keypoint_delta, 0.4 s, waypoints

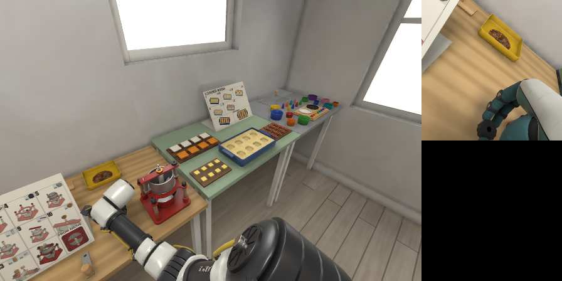R -362 658 463, 0 100 1, -60 -1 80, 20, tips 15 29 124, 23 65 125, 6 64 125, -10 42 57, -22 42 51. Base. Camera 747, 0 56 83, 100 0 0

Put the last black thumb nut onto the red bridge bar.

R510387510495500513506501483t501512496i499495499m500493497r499501499l501499501 B500500500
